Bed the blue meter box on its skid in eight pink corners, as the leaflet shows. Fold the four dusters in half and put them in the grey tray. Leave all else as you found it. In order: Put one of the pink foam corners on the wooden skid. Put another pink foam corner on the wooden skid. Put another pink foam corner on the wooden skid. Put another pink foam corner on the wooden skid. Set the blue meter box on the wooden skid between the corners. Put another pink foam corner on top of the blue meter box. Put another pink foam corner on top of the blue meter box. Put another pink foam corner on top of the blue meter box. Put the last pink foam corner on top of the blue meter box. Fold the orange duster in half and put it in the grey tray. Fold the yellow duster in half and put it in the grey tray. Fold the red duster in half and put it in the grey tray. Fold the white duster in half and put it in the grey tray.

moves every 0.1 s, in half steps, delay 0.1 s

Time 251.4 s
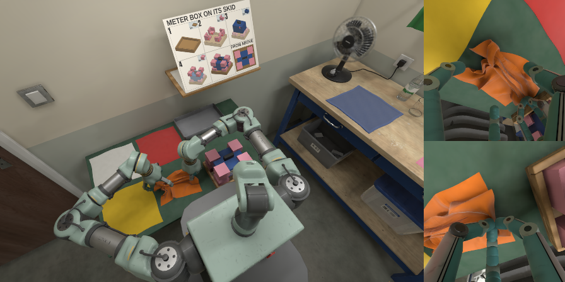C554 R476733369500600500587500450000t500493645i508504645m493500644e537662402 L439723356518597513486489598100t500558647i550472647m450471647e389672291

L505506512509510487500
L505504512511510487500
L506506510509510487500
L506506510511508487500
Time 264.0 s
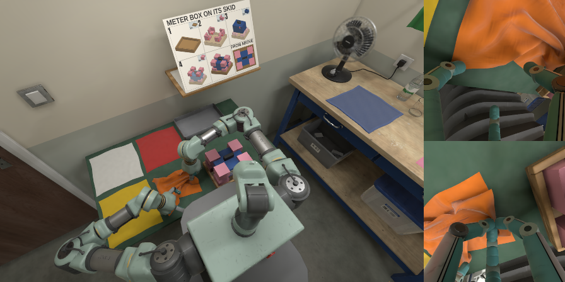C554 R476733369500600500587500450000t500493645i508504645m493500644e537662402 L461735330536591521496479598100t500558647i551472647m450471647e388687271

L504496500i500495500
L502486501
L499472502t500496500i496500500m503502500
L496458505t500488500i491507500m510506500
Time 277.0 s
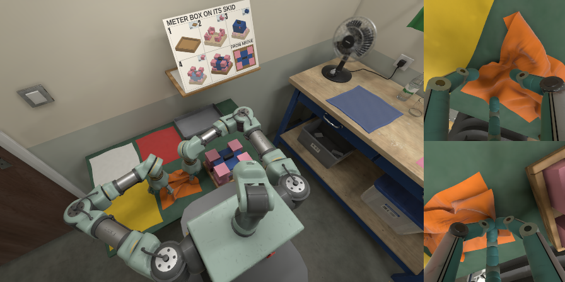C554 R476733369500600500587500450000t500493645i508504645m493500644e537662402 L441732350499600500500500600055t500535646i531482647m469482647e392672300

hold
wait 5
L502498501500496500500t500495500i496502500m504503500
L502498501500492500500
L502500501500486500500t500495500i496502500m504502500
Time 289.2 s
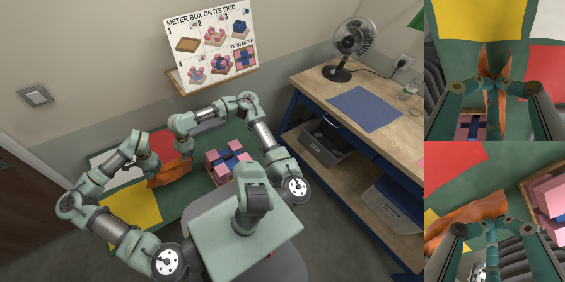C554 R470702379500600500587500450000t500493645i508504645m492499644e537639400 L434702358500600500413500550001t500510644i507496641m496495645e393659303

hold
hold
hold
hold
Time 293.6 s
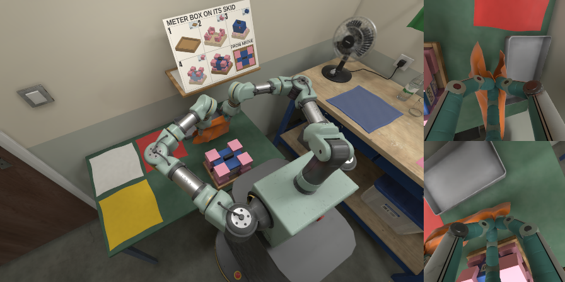C554 R521698440485595526585526454000t500493645i508504645m492499644e600644434 L485698419484595527415473545001t500510644i507496641m496495645e453655349

hold
hold
hold
hold
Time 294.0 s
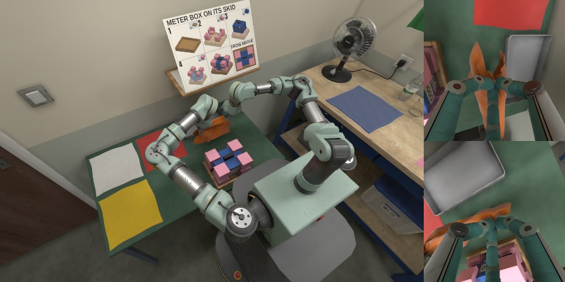C554 R522698440484595526585526454000t500493645i508504645m492499644e601644434 L486698420484595527415473546001t500510644i507496641m496495645e453655349

hold
hold
hold
hold
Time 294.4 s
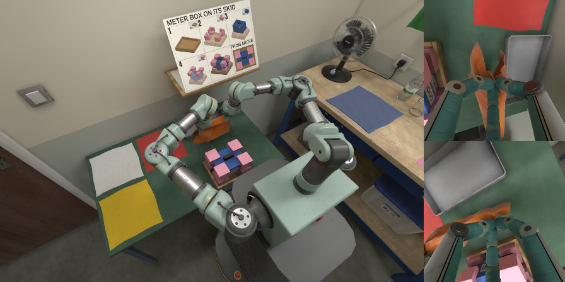C554 R522698440485595526585526454000t500493645i508504645m492499644e601644434 L486698419484595527415473546001t500510644i507496641m496495645e453655349

hold
R500506504504500502500 L500506504504500502500
R497514510507500504500 L497516510507500504500e503508504
R496526518513500506500 L495528520513502506500e501512503
R495530524515500510500 L492532525515502510500e499510502
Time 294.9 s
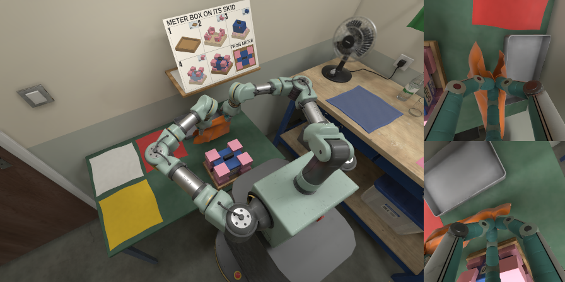C554 R521700442483594529585529455000t500493645i508504645m492499644e601646434 L486700421483594529416471545001t500510644i507496641m496495645e453656349

R494534526517502511500 L491534527515500510500e501510503
R493534528515502510500e501530503 L490534529515500510500e503516504
R490532529516502508500e499542502 L489532532516500508500e505516504
R489530532516500508500 L486530533516502508500e505512504
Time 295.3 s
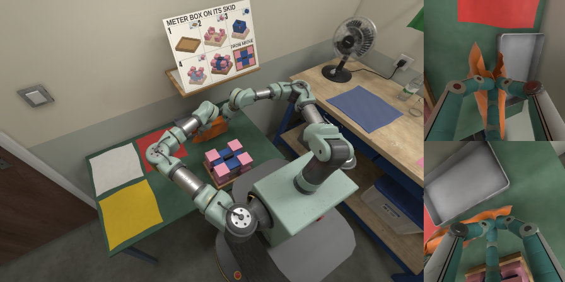C554 R520707447478590538582538457000t500493645i508504645m492499644e602652435 L484707426478590538418462542001t500510644i507496641m496495645e453658349

R486530533514500507500e496540503 L483528534514500507500e505514507
R484524537513500509500e494540499 L482522536513500509500e509512509
R482520536512500508500 L482520538512500508500e510506512
R482518538512500508500e495536497 L479518539512500508500e510508512
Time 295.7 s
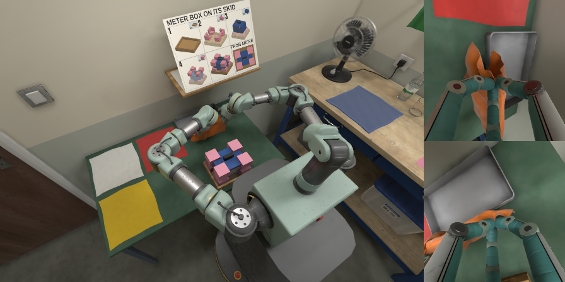C554 R517712454474585545580545461000t500493645i508504645m492500644e602660435 L481712433474585545420455539001t500510644i507496641m496495645e454659350

R479518539511500505500e485532495 L478518540511500505500e511512514
R475514541511500505500 L475514541511500505500e512504512
R475516541511500505500 L474516540511500505500
R477516542511500505500 L476516540511500505500
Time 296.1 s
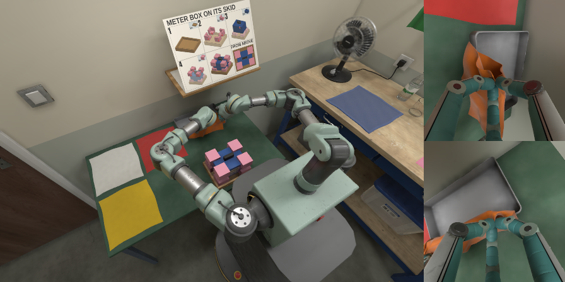C554 R512716461471581550579550464000t500493645i508504645m492500644e599665434 L476716441471581551422450536001t500510644i507496641m496495645e456660352

R478514540510500507500 L476516540511500505500
R478516540510500507500 L476518540508500506500e517518515
R478516540508500506500 L476518540508500506500e520508519
R478518540509500504500 L476518540508500506500
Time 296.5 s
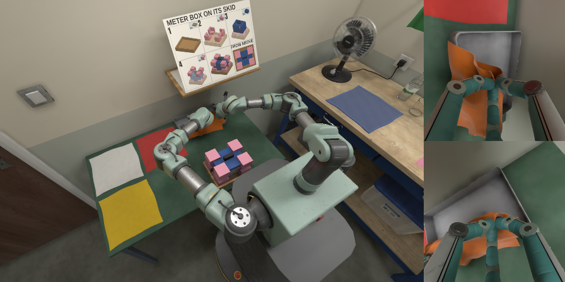C554 R508719469468577555577555467000t500493645i508504645m492500644e597669433 L472719449469577555423445533001t500510644i507496641m496495645e458663355

R478518540507500504500 L476518540509500504500
R476518540507500504500 L476520540507500504500
R476520540507500504500 L477522538507500504500
R477522538507500504500 L477522538
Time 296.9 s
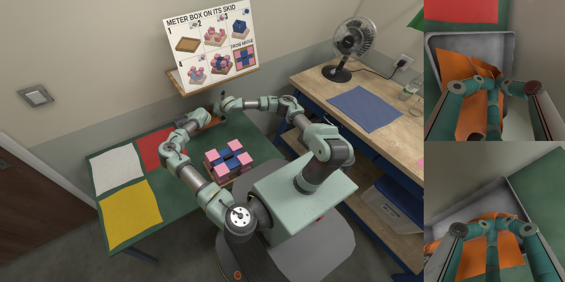C554 R503723477466574558576558470000t500493645i508504645m492500644e592673432 L468723457467574559425442531001t500510644i507496641m496495645e462667358

R479522539 L478522536505500503500
R479522539505500504500 L477522538505500503500
R479522539 L478524536
R480522537 L478522536
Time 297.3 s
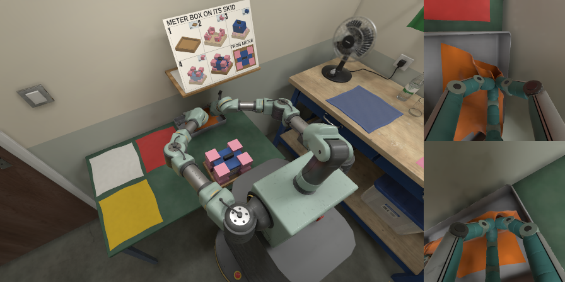C554 R499728484465572560574560471000t500493645i508504645m492500644e586676429 L463728464466572561426440529001t500510644i507496641m496495645e467672361

R481518535 L482520533
R483516530502500501500 L481518529
R488512521 L488512521
R493508514 L492508512502500501500
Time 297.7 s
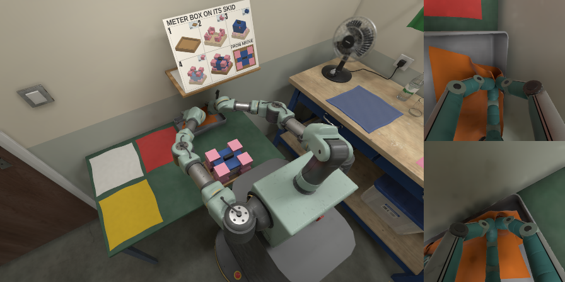C554 R495732491465571561574561472000t500493645i508504645m492500644e579678426 L459732471466572561426440529001t500510644i507496641m496495645e474676365

L496502505
hold
R502496496
hold
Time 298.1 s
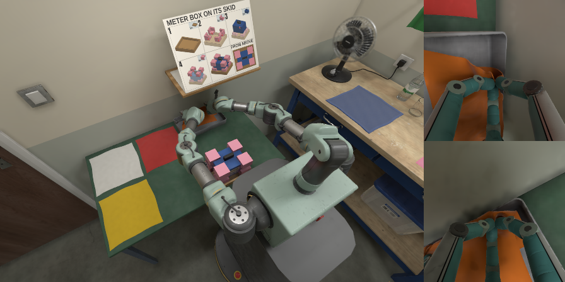C554 R494733493464571561574561472000t500493645i508504645m492500644e578678425 L458733472466571561426439529001t500510644i507496641m496495645e476676366

hold
R506488492502502501500 L504486491501498503500
R511476486504502502500 L510474485503498504500
R518460477505500503500 L515458478505500504500e473472487
R522448473507500504500 L520448472507500504500e465456485
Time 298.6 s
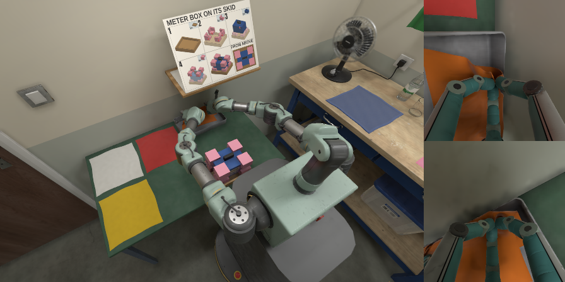C554 R495731492464570562573562472000t500493645i508504645m492500644e581677427 L459731471464570562427438527001t500510644i507496641m496495645e473674365

R525440468507500504500 L523440467507500504500
R527438464507502504500 L525438463507500504500
R527438462507502504500 L526440460506500505500
R529440459 L527440458e475448483
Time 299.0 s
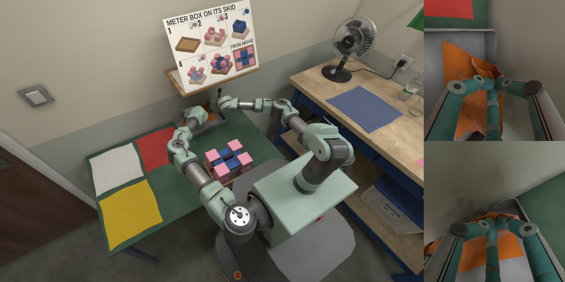C554 R499721486463566565572565475000t500493645i508504645m492500644e590673431 L463720466463566565428435525001t500510644i507496641m496495645e465665360

R532446453504500502500 L530446452503498504500e477440482
R534450450e522488511 L532450449e481444484
R533456445e535480510 L534458443e482456482
R534458443 L534458443500500500500
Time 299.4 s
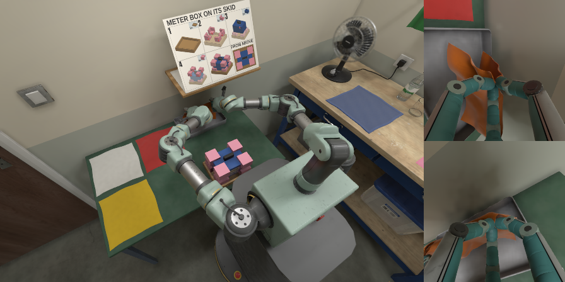C554 R505711478462564567571566476000t500493645i508504645m492500644e598670433 L469711458461564566429433523001t500510644i507496641m496495645e460654357

R536460444 L533460442
R534462443496500498500 L534460443496500498500
R533468445494500495500 L533466445493500496500
R533474445488500492500 L533476445488500492500
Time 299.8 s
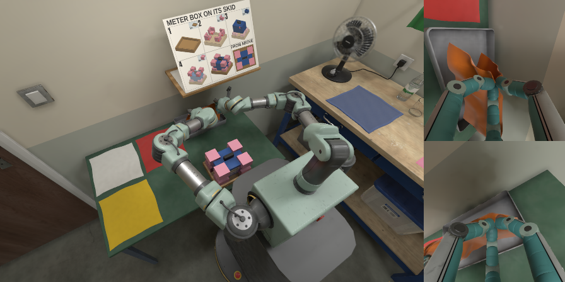C554 R511705468462565566571566476000t500493645i508504645m492500644e604665435 L475705448461565566429434523001t500510644i507496641m496495645e457647353

R533484445483500489500 L533486445483500489500
R531492446479500488500 L531492446479500488500
R531496446478500487500 L533496447478500487500
R533498447476502486500 L533498447476500486500e502478496
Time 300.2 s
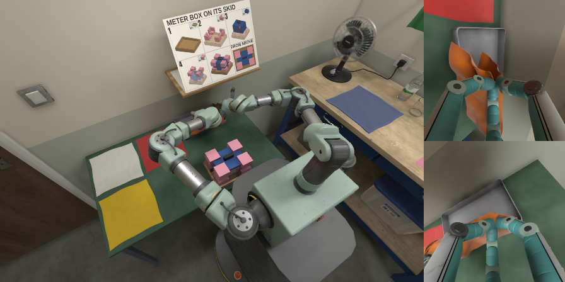C554 R517703458466573559575559470000t500493645i508504645m492500644e606659435 L481703438466573559425441530001t500510644i507496641m496495645e456643351

R533498447476502486500 L533496447476500486500
R533498447476500486500 L533498447475500488500
R532500449476500486500 L532498449476500486500
R528502451476500486500 L528504451476500486500
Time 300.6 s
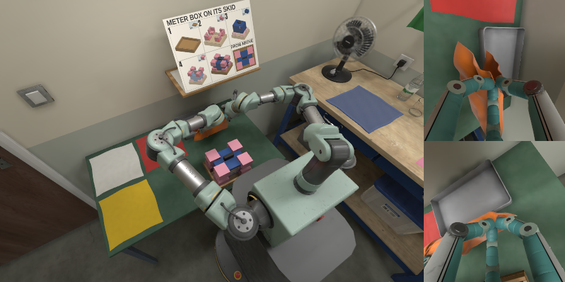C554 R523703449473584547580547462000t500493645i508504645m492500644e607654436 L487703428472584547420453538001t500510644i507496641m496495645e456639350

R523510458476500486500 L523512458476500486500
R518520467476500486500 L518520467476500486500
R514530476478500487500 L514530476478500487500
R510536485479500488500 L510538485479500488500
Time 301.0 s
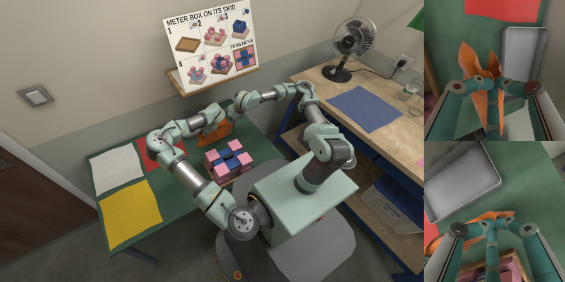C554 R527706441481592534583534455000t500493645i508504645m492500644e607652436 L491706421480592534417466544001t500510644i507496641m496495645e456640350

R504542493 L504542493
R499544502496500498500 L497544501496500498500
R493546510506500505500 L491546509508500506500
R490546520515500510500 L487546518515500510500
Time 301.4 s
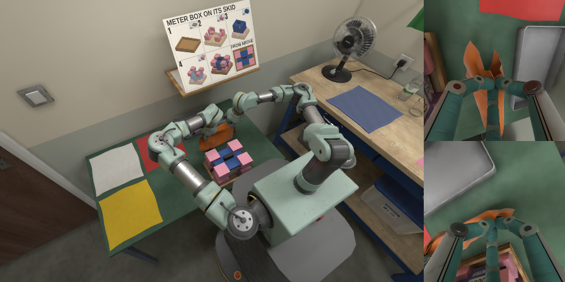C554 R527714441485595527584527453000t500493645i508504645m492500644e606658436 L492714420484595527416473546001t500510644i507496641m496495645e456646351

R486546524522500513500 L486546524521500512500
R486544529525500512500 L484544528524500514500
R482540531524500514500 L482540531524500514500
R481534535524500514500 L482534533524500514500
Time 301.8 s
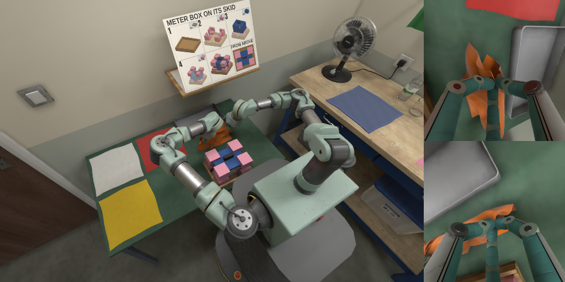C554 R524723446478589539582539458000t500493645i508504645m492500644e607667435 L489723425477589539418461542001t500510644i507496641m496495645e456653353

R480530537524500514500 L478530536524500514500
R481528535525500512500 L479528534524500514500
R482524531522500511500 L479524530521500512500
R485520526517500511500 L483520525517500511500
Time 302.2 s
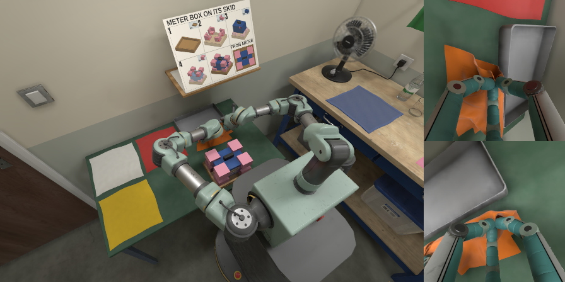C554 R520729453471581552578551464000t500493645i508504645m492500644e606675434 L485729432470580551422448535001t500510644i507496641m496495645e457659354

R490512520513500509500 L487514518514500507500
R494508513510500507500 L492510512511500505500
R496502507
R499500502 L499500502
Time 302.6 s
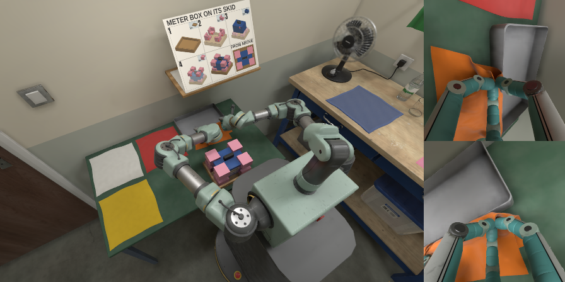C554 R518731457467575558576558469000t500493645i508504645m492500644e607679433 L482731436466574558425442531001t500510644i507496641m496495645e458662354

hold
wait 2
Rt500518488i474485479m525490481 Lt500482489i484509489m523516480
Rt500503496i490494492m509499493 Lt500496496i496502498m507507492
Rt500485501i510506500m489510501 Lt500513501i512493504m487495500
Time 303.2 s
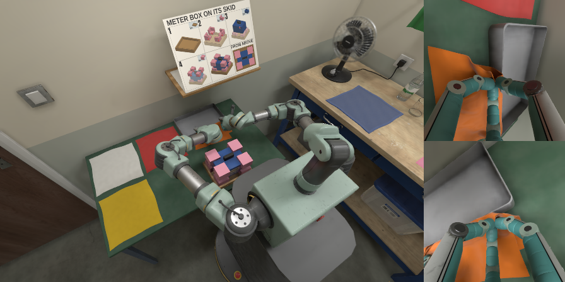C554 R518732457467574558575558469000t500492645i508504645m492499644e607679433 L482732437466574558425442531001t500511644i507496641m496495644e458662354

Rt500479502i517510502m482514503 Lt500518502i518489506m479491502
Rt500478503i520512503m480516504 Lt500519503i519488506m477488504
Rt500489501i512507502m489509502 Lt500509502i510494503m486493503
Rt500497500m496504500 Lm495497501
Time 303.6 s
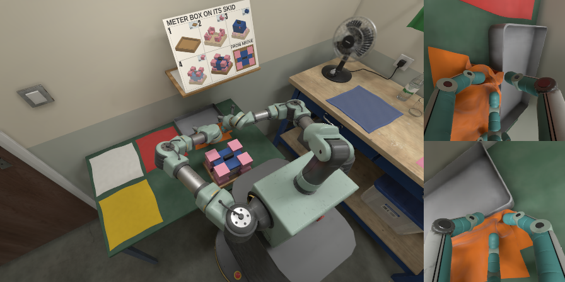C554 R518732457467574558575558469043t500470647i525514647m475514647e607679433 L482732437466574558425442531042t500529647i525485647m476486646e458662354

Rt500501500
hold
Ri499500500
Rm500499500
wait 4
R499496497 L499496497
hold
hold
hold
R503490495496504500500 L501492494496502500500e503490504
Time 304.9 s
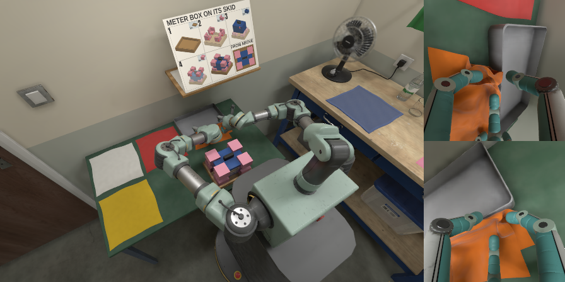C554 R518731457467574558575558469042t500471647i525515647m474514646e606679433 L482731437466574558425442531042t500529647i525485647m475485647e458662354

R504484491489508499500 L500484491489506499500e501476503
R506474487483512498500 L501476489483510498500e499468502
R508472484479514498500 L501470489479510497500
R508466484474514498500 L502468487476512495500
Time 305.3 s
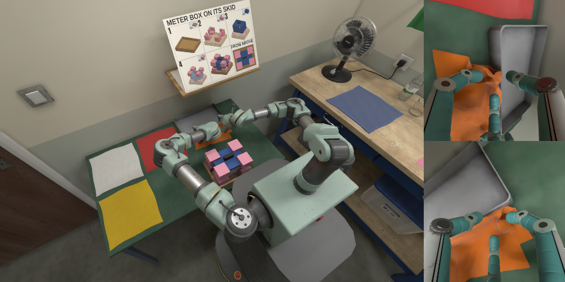C554 R519728455471579553573554459042t500471647i525515647m474514646e606675434 L482729435470579553426446539042t500529647i525485647m475485647e457657354

R508470484474516498500 L502468487476512495500
R506476483474518498500 L500476487476516495500
R505490480475520497500 L500488487476516495500
R503498481478522496500 L497498488478518494500
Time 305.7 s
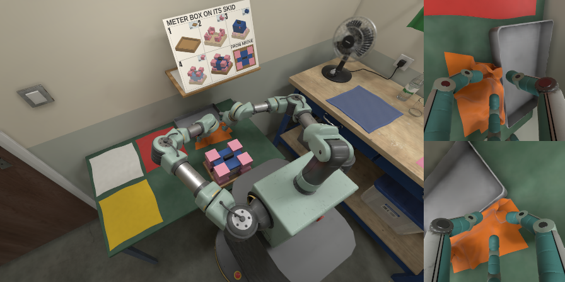C554 R520725452477588542568546443042t500471647i525515647m474514646e604670434 L482725433476588542428455553042t500529647i525485647m475485647e457652353

R503504481478522494500 L498504486478518494500
R503506484478524494500 L498508486478520494500
R504508482478524494500 L498508486478520494500
R504508482478524496500 L498508486478520494500
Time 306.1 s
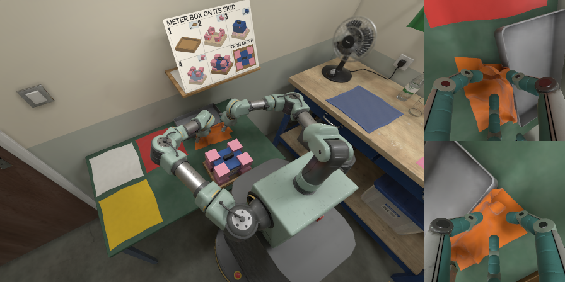C554 R521726449486593533560534428042t500471647i525515647m474514646e600668434 L482727430484593532434466567042t500529647i525485647m475485647e457651353

R504508482479522497500 L498508486478518494500
R502508483479522497500 L498508486478518494500
R502508483480522495500 L500508487478518494500
R503508484478524494500 L500508487478520494500
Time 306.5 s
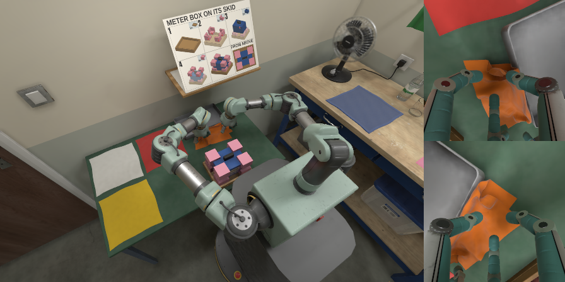C554 R521729446492597521550523416042t500471647i525515647m474514646e597667433 L482729428491597521442478578042t500529647i525485647m475485647e458651354

R504508482478524494500 L500508487480520495500
R504508482480522495500 L498508486481518493500
R503506484480520495500 L498508486481516493500
R503506486484518497500 L499508488482514496500
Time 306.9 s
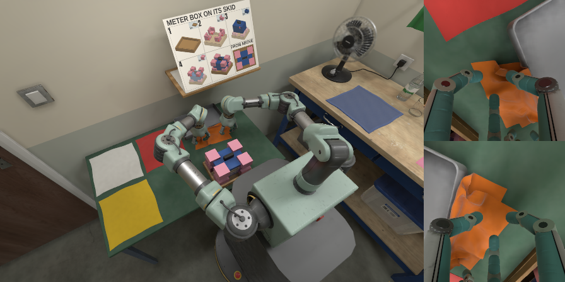C554 R522731443498600509538510408042t500471647i525515647m474514646e594667433 L482731425497600509451491586042t500529647i525485647m475485647e460652356

R503504488486516497500 L500506491486514497500
R503504488487514498500 L502502492490512497500
R504502491490510497500 L499500493492508498500
hold
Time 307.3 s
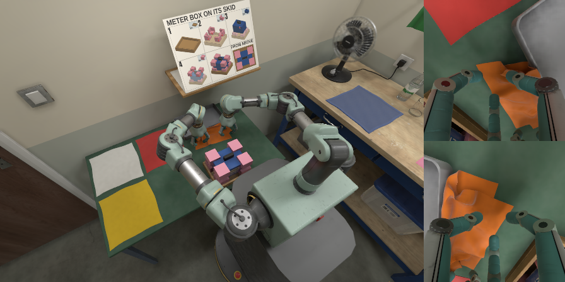C554 R522732441500600501530501404042t500471647i525515647m474514646e593667432 L482732424500600501457499590042t500529647i525485647m475485647e462653358

L500498496498502499500
L502498496
hold
hold
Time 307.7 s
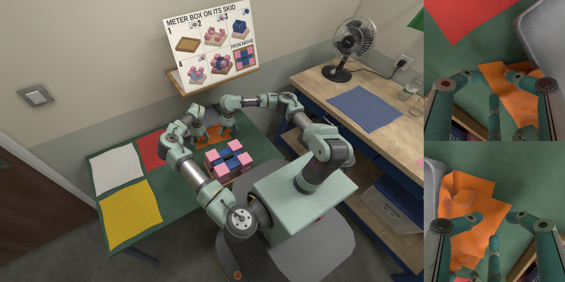C554 R523732441500600500529500404042t500471647i525515647m474514646e592667432 L481732424500600500458500591042t500529647i525485647m475485647e462653358

R496502498505498503500 L505502498507504504500
R495506497509494504500 L511506501514510507500
R493510496511490505500 L513508500520516510500
R495510497513490506500 L513508500522516509500
R497516496515494505500 L509514495524510510500
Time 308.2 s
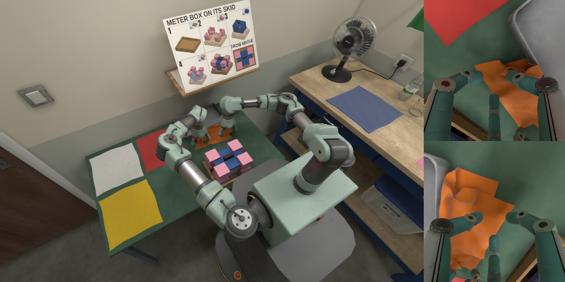C554 R521733441498600505533506406042t500471647i525515647m474514646e593669432 L483734424496600509465490593042t500529647i525485647m475485647e460653356

R500522496515498505500 L507522495525504508500
R500524496 L503522495519502507500
R501520498505500503500 L502520496
R501514498 L501514498
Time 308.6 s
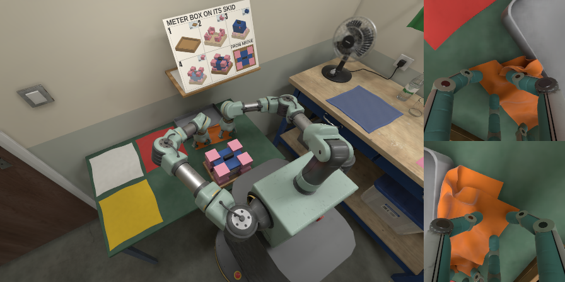C554 R521738441495599513534514407042t500471647i525515647m474514646e594672432 L484737424492597522469476592042t500529647i525485647m475485647e457656353

R501510498 L501510498
R501504498 L501506498
R501502498
R502500496500498500500 L503500495500498500500
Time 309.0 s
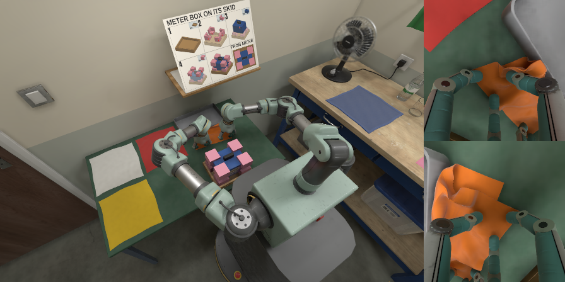C554 R521740441495599513534514407042t500471647i525515647m474514646e594673432 L484739425492597523469476592042t500529647i525485647m475485647e457657353

R503498495 L503500490500496500500
R505498494498494499500 L505500485498492499500
R506498492498492499500i501500500 L505500480495490497500
R507498490495490497500 L506500478491490496500i500499500m500499500
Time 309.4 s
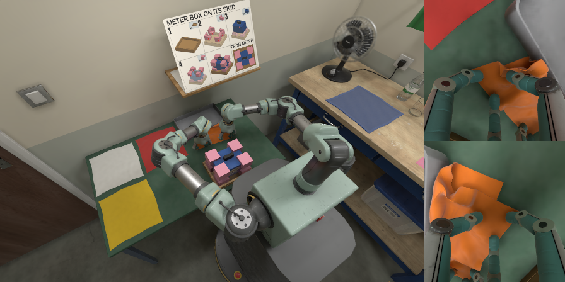C554 R521740440495599513536514408042t500471647i524514647m474514646e595673432 L484740423491597522466476591041t500529647i525486647m475487646e456657353

R506498487493490496500 L506500478487488494500
R506498487489490495500i501501500 L506500478482488491500
R505498489488490497500 L508500479479488492500i500498500
R506498492489492495500 L507500481478490491500m500498501
